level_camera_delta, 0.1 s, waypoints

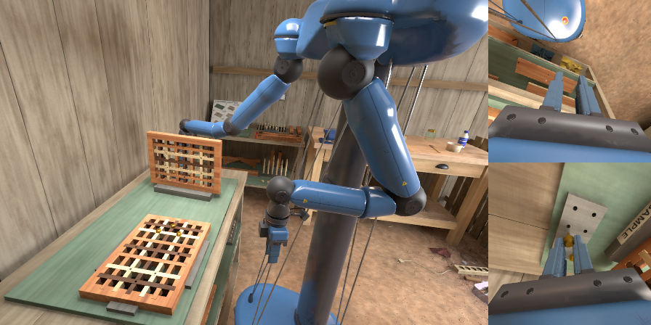R -332 556 1277, -16 99 -6, 36 0 -93, 17. L 114 530 561, 0 100 0, 11 0 -99, 24. Base. Camera 1472, 2 38 92, 100 -6 0

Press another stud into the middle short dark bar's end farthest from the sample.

R482460493500500500484 L500500500500499500500 B500500500
